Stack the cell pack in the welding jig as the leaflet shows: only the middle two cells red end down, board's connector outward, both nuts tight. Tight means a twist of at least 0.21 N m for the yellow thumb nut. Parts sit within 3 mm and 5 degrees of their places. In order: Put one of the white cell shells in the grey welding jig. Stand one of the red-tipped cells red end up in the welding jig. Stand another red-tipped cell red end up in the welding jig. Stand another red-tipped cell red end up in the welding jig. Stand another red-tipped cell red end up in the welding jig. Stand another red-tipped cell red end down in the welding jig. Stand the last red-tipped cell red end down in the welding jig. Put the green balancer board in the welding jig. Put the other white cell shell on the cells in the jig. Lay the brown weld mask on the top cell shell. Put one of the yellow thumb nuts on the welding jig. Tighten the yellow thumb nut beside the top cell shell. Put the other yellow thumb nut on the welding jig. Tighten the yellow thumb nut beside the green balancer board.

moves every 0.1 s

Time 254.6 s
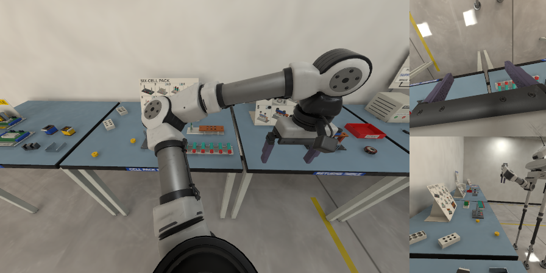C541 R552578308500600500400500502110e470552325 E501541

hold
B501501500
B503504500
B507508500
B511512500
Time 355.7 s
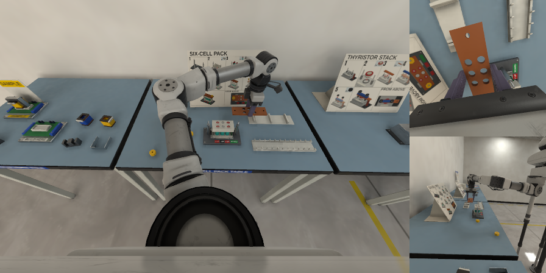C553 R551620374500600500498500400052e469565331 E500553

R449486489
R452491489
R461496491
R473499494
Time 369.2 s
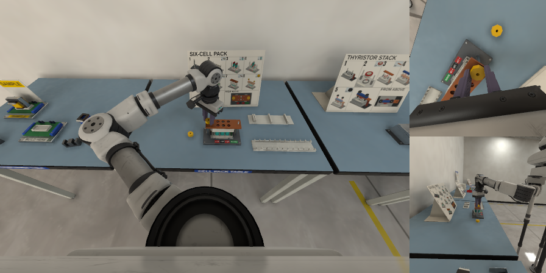C553 R501620358500600499427501568035e429575306 E500553

hold
hold
hold
hold
R500500500500487500500
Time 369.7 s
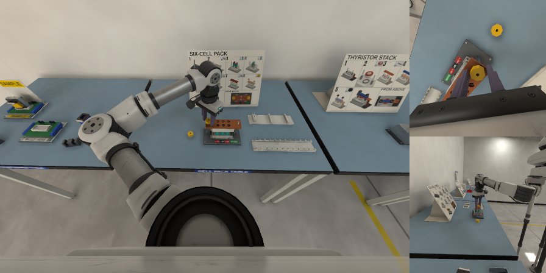C553 R501620358501600499427501568037e429575306 E500553

R500500500500471500500
R500500500500457500500
R500500500500448500500
R500500500500444500500
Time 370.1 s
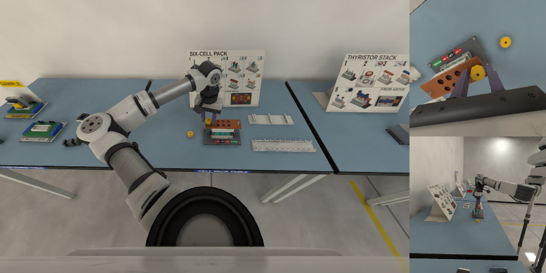C553 R501620358501600500402501519037e429574305 E500553

R500500499499443500500
R500500500499442500500
R500500500500442500500
R500500500500443500500
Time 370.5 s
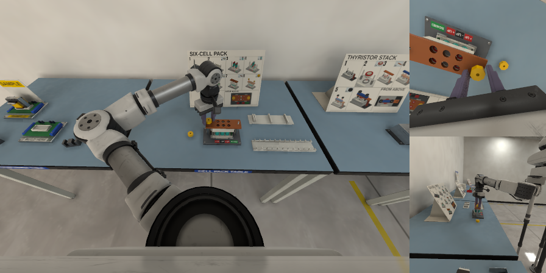C553 R501620358500600499420500440037e429572305 E500553

R500500500500443500500e499498499
R500500500500443500500
R500500500500443500500
R500500500500442500500
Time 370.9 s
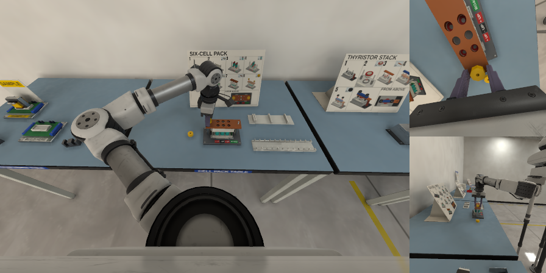C553 R501620358500600500490500400037e429570305 E500553

R500500500500442499500
R500500500500443499500
R499500500500443500500
R500500500500443500500e501495500
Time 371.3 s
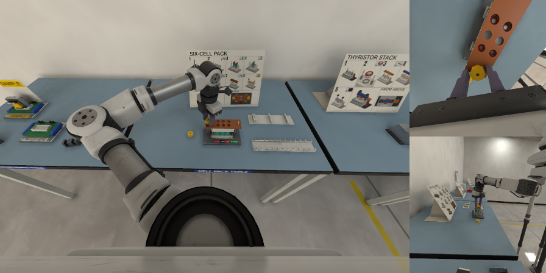C553 R501620358500600500567499426037e428567305 E500553

R500500500500443500500
R500500500500442500500
R500499500500442500500
R500499500500443500500
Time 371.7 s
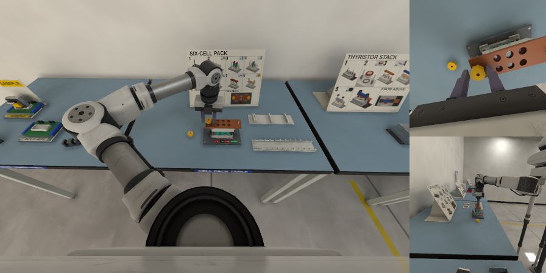C553 R501620358500600500600500500037e429564304 E500553

R500500500500443499500e500495499
R500501500500443499500
R500500500499443500500
R500500500499442500500
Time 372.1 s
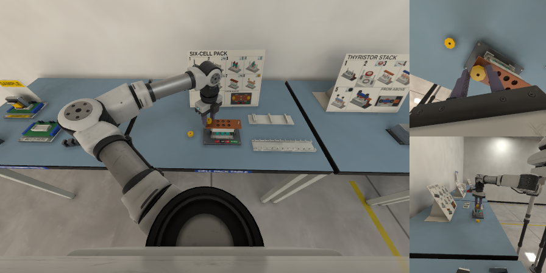C553 R501620358501600499567500574037e429561304 E500553

R500500500500444500500
R500500500500452500500
R500500500500463500500
R500500500500478500500e500499500
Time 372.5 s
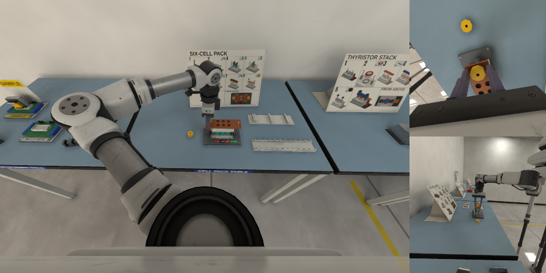C553 R501620358501600499504501600037e429557303 E500553

hold
hold
R500500500500501500463
hold
hold
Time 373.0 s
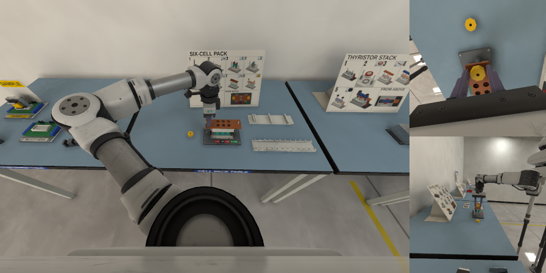C553 R501620358501600500497500600037e429558303 E500553

hold
hold
hold
R500500500500502500500
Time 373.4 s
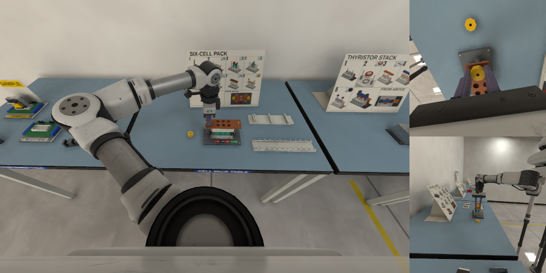C553 R501620358501600500498500600027e429558303 E500553

R500500500500513500500
R500500500500528500500
R500500500500542500500
R500500500500552500500
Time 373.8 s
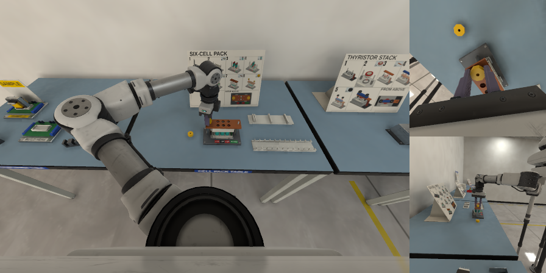C553 R501620358501600499542500591027e429559304 E500553

R500500500500556500500
R500500500500557500500e498513501
R500500500501557500500
R500500500501557500500
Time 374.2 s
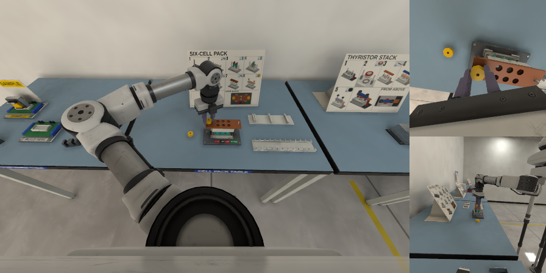C553 R501620358501600499595500530027e429563304 E500553

R500500500501557500500
R500500500501558500500
R500500500501558500500
R500500500501557500500e500509501
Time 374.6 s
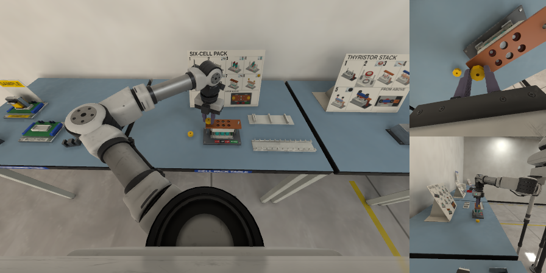C553 R501620358500600499586499450027e429566305 E500553

R500500500501557500500
R500500500501557500500
R500500500501557500500
R500500500501558500500
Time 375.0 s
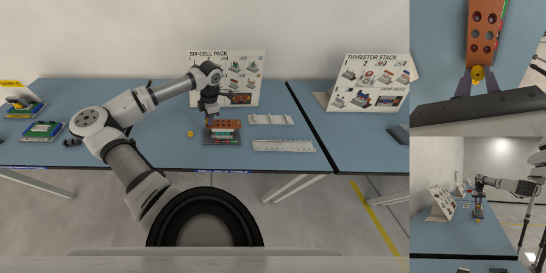C553 R501620358500600499522499402027e429568305 E500553

R500500500501558499500e500507500
R500500500500557499500
R500500500500557500500
R500500500501557499500
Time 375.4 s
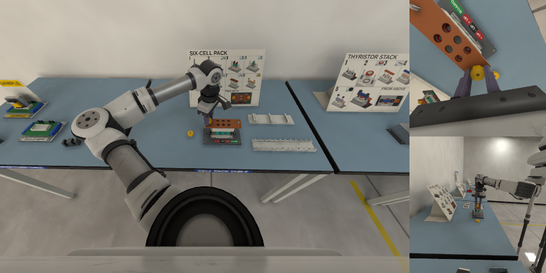C553 R501620358500600499442499418027e429570305 E500553

R500499500500557499500e498508499
R500499500500557500500
R500499500500557500500
R500499500500558499500
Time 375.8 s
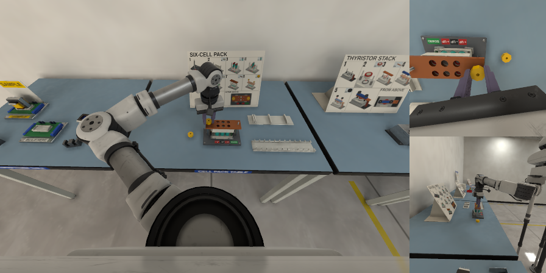C553 R501621358500600499401500487027e429574306 E500553

R500499500500558499500e499505499
R500499500500556499500
R500499500500548499500
R500499500500537499510
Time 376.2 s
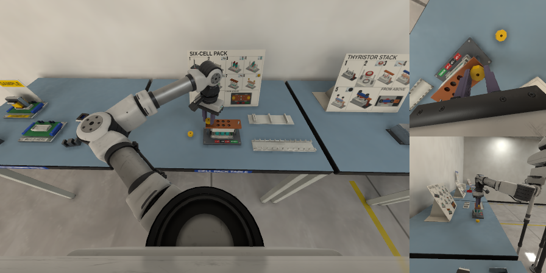C553 R501620358500600499418500558027e429574306 E500553

R500499500500522499500
R500499500500510499500
hold
hold
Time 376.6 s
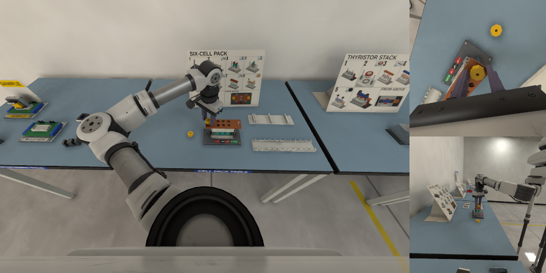C553 R501620358501600499428501569037e429574306 E500553

hold
hold
hold
R500500500500486500500
R500500500500470500500e500500500
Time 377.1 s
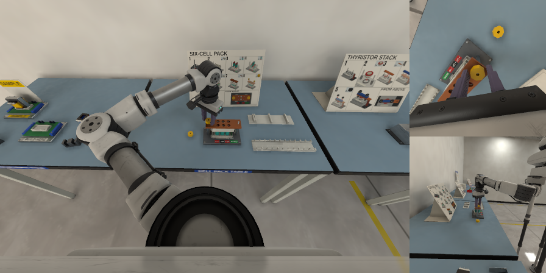C553 R501620358501600499419501559037e429574305 E500553

R500500500500457500500
R500500500500448500500
R500500500499444500500
R500500500499443500500
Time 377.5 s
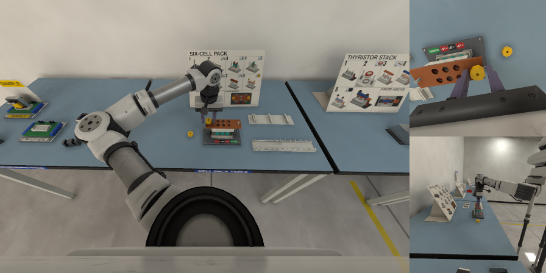C553 R501620358501600499401501488037e428573305 E500553

R500500500500443500500e500500500
R500500500500442500500
R500500500500442500500
R500500500500443500500
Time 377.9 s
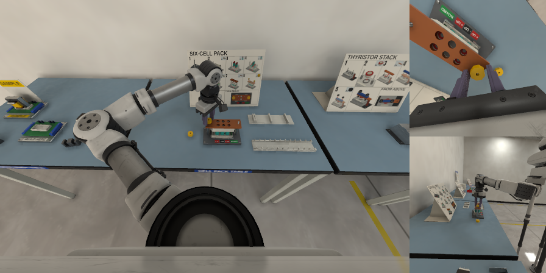C553 R501620358500600500442500418037e429572305 E500553

R500500500500443500500
R500500500500443500500
R500500500500443500500
R500500500500442499500
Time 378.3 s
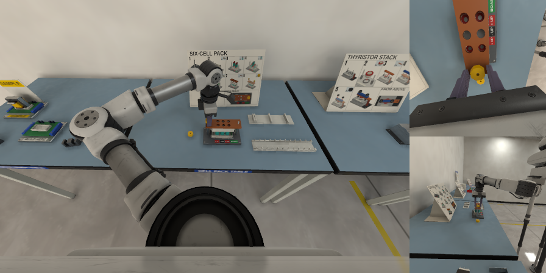C553 R501620358500600500521500402037e429569305 E500553

R500500500500442499500
R500500500500443500500e499497499
R500500500500443500500
R500500500500443500500
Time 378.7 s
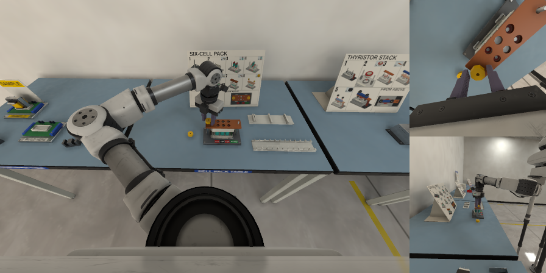C553 R501620358500600500587500450037e428567305 E500553

R500500500500443500500
R500500500500442500500
R500500500500442499500
R500499500500443499500
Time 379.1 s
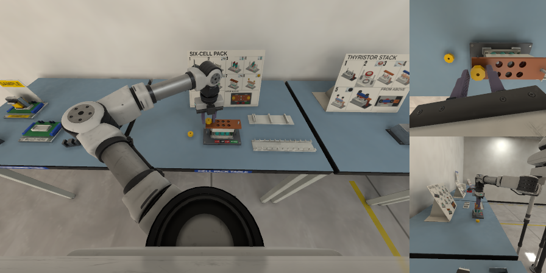C553 R501620358501600500595499531037e428564304 E500553

R500500500500443500500
R500500500499443500500
R500500500499443500500e501494500
R500500500500444500500
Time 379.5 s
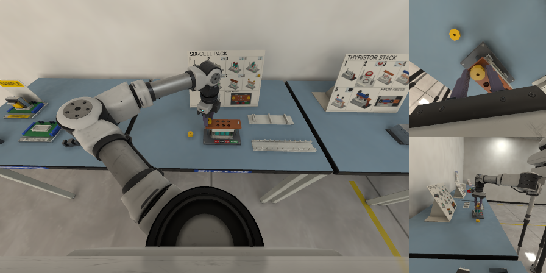C553 R501620358501600499542501591037e429561304 E500553

R500500500500452500500
R500500500500462500500
R500500500500478500500
hold
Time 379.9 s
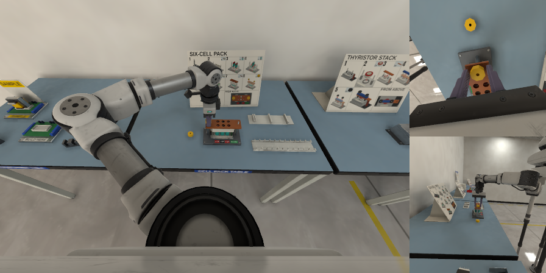C553 R501621358500600500497500600037e429558304 E500553

hold
R500500500500500500463
hold
hold
hold
